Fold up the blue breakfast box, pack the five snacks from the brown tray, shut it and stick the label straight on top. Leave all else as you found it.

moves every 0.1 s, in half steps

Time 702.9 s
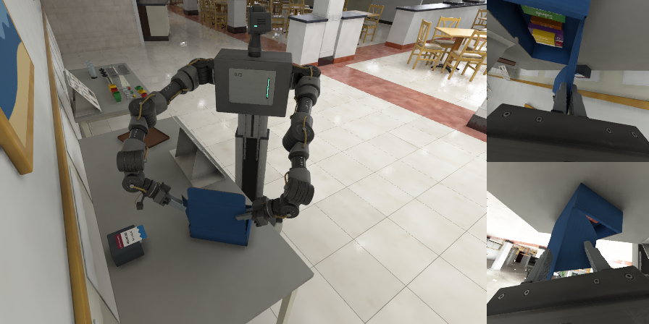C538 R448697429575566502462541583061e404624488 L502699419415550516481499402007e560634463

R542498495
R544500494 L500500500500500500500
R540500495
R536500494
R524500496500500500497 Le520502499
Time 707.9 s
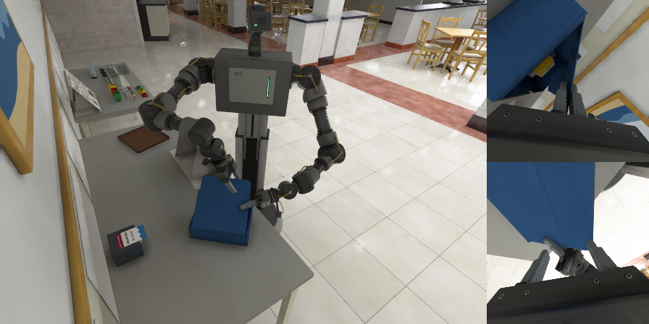C538 R502690454543590503516489598073e418623481 L506711440408528474489415448007e614680502

hold
hold
L499504498
hold
hold
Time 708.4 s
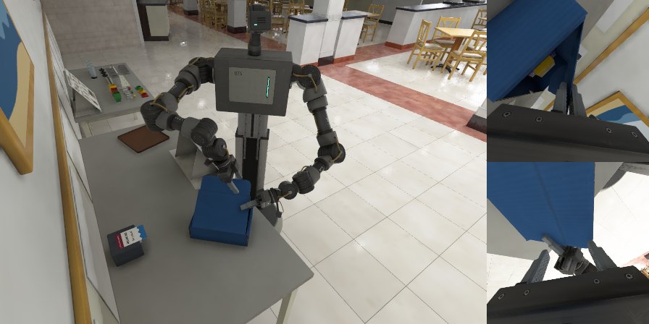C538 R503690454544590503516489598073e420622480 L506711440408528474489415448007e614680502

hold
R499502498
hold
hold
hold
R495528505500496500500 L499506498498500499500
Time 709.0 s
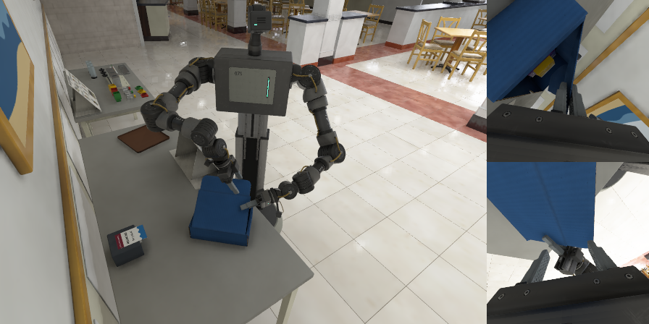C538 R503690454544590503516489598073e420622480 L506711440408528474489415448007e614680502

R491556513500494500500 L500506500
R492568517
R497556513496498501500
R498544509474500505500
R499538502452500507500
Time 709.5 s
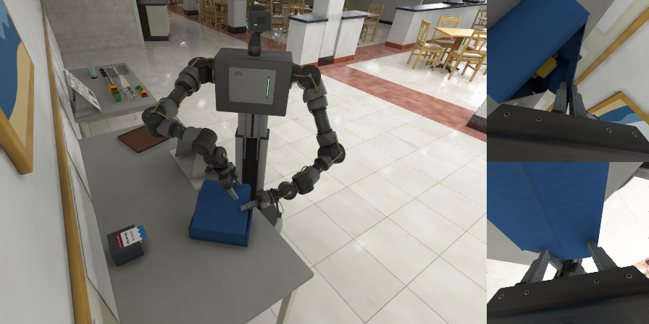C538 R502703457542591495513499599074e419631483 L506713440408529474487415449007e614680502

R496534495440500508500
R497528488442500508500
R495528481456500506500 L498494501501500504500
R495528474474500505500
R495528468494500502500e502510501
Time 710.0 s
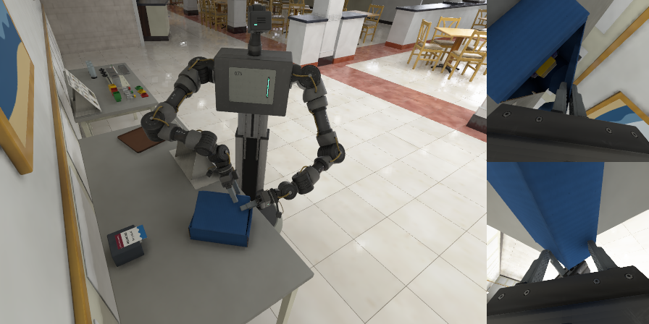C538 R502710453538586465512533594073e414639488 L506712440408529473488415449007e614680502

R495528466510500499500 L501498502501500502500
R495526466518500497500 L501502504497500503500
R496524472520502497500 L502504506492500502500
R497522482512502499500 L500510508487500504500
R499520496 L501516512482502503500
